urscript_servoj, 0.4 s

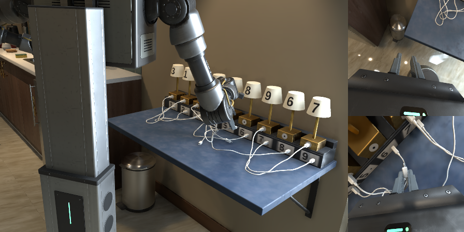R joints 10 21 0 92 -44 -91 105, 491 -428 88, 19 -37 -91, -89 -45 0, 12. L joints 30 73 -66 130 -29 -41 89, 410 332 200, 53 -22 -82, -39 -92 0, 25. Torso joints 923. Base. Camera -891 -546 604, 91 26 -33, 29 -96 3
servoj([0.1740, 0.3624, 0.0023, 1.6091, -0.7729, -1.5901, 1.8413]) # right
rq_move(227) # right
servoj([0.5322, 1.2674, -1.1557, 2.2701, -0.5093, -0.7165, 1.5480]) # left
rq_move(197) # left
set_torso([0.923])
set_base([0.000, 0.000, 0.0000])

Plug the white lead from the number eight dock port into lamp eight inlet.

servoj([0.2309, 0.3870, 0.0643, 1.5263, -0.9981, -1.4215, 1.6854]) # right
rq_move(239) # right
servoj([0.5322, 1.2678, -1.1558, 2.2711, -0.5094, -0.7171, 1.5484]) # left
set_base([0.000, 0.000, -0.0004])
